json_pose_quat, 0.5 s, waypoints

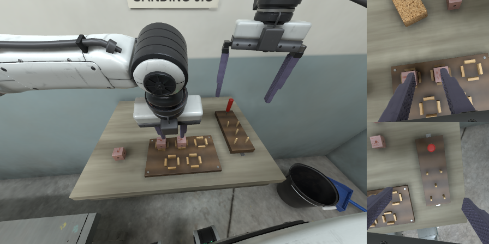R 419 -251 180, 0 0 -100, -42 -91 0, 128. L 400 -37 78, 36 -5 -93, -13 -99 0, 46. Base. Head -12 44. Camera 150 -18 369, 70 -15 -69, -21 -98 0
{"right": {"position": [0.419, -0.251, 0.180], "rotation": [0.000, 0.977, -0.215, -0.001], "gripper": 0.128}, "left": {"position": [0.400, -0.037, 0.078], "rotation": [0.012, 0.980, -0.064, 0.187], "gripper": 0.046}, "base": [0.000, 0.000, 0.000], "head": [-0.211, 0.768]}

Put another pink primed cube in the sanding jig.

{"right": {"rotation": [0.001, 0.977, -0.215, -0.001]}, "left": {"position": [0.406, 0.142, 0.064], "rotation": [0.000, 0.999, -0.039, 0.002], "gripper": 0.057}}
